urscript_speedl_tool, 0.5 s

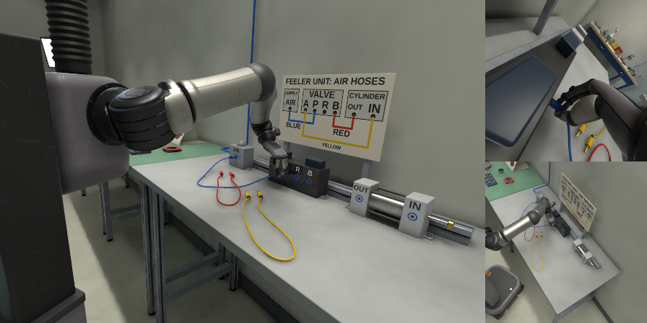R 139 262 851, 7 100 4, 55 0 -83, 7, tips 12 29 104, 20 49 105, 5 49 105, -8 35 47. Base. Camera 319, 1 26 97, 100 -5 0

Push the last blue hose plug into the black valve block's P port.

speedl(in_tool([0.020, -0.005, 0.002, 0.00, 0.00, 0.00]), a=5)
rq_move(255)
set_thumb([0.007, 0.037, -0.028])
set_index([-0.003, -0.020, -0.012])
set_middle([-0.001, -0.020, -0.013])
set_ring([0.000, 0.003, -0.001])
set_base([0.000, 0.000, 0.000])
